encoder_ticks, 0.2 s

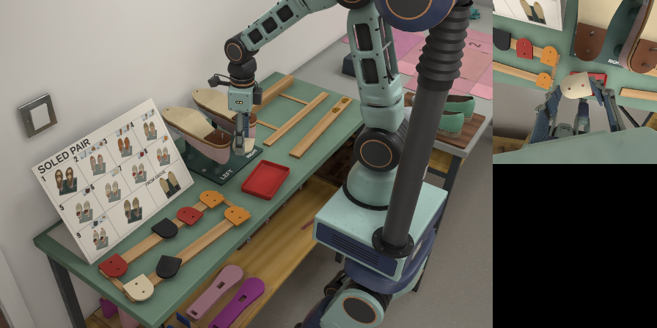R joints -7 12 -4 122 1 46 -26, 414 22 175, 0 0 -100, 46 -89 0, 66. Torso joints 411. Base. Camera -278 934 1006, 47 -63 -62, -80 -60 0
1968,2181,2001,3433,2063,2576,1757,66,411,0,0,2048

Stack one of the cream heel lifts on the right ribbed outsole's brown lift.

2036,2182,2013,3397,2060,2612,1494,59,411,0,0,2048
